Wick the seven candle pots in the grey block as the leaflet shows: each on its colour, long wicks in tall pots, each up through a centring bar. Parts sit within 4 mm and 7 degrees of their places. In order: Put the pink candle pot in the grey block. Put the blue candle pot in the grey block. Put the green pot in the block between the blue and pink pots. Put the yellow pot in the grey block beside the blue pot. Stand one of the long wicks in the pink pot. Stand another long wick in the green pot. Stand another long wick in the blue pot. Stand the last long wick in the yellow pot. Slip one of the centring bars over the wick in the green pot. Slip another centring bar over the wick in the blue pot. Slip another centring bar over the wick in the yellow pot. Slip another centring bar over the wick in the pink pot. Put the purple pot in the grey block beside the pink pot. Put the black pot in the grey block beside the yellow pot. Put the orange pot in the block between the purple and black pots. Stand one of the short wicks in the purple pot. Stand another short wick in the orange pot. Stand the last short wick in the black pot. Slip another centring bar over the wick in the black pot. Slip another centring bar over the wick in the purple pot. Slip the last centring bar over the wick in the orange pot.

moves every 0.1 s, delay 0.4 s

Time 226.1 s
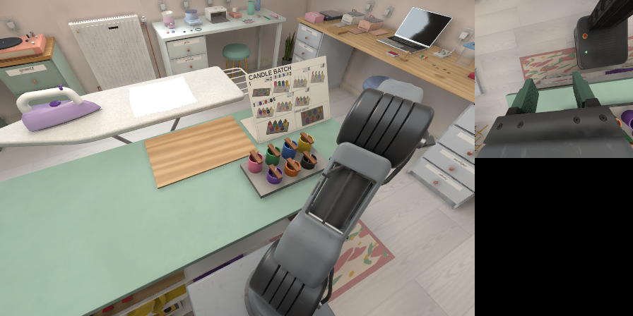C548 R612623353520588458410500457060e553552312 E474548

hold
hold
hold
hold
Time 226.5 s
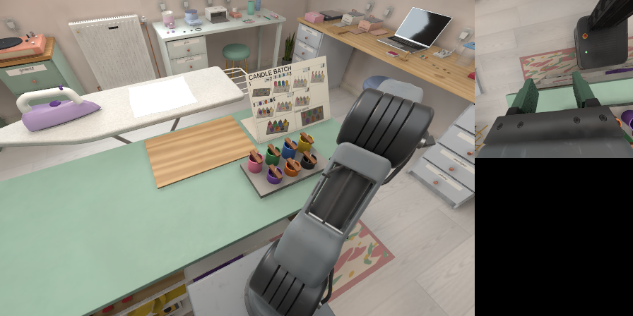C548 R612623353520588458410500457060e553552312 E474548

done
